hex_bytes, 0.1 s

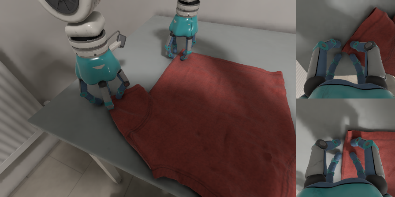R 107 245 433, 1 100 6, 36 6 -93, 34, tips 0 -24 123, 24 0 123, 0 23 122, -24 0 123. L -98 246 225, 1 100 0, 94 -1 34, 33, tips 0 23 123, 24 0 123, 0 -23 123, -23 0 122. Base. Head 0 48. Camera 259, 0 74 67, 100 0 0

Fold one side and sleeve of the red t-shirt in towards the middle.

800800800800800800C938008268007DE8007FF8007E480081C8007FF7F98037F8800800800CAB8007E17FD7DE8007FF8008227FF820800800800800800800800
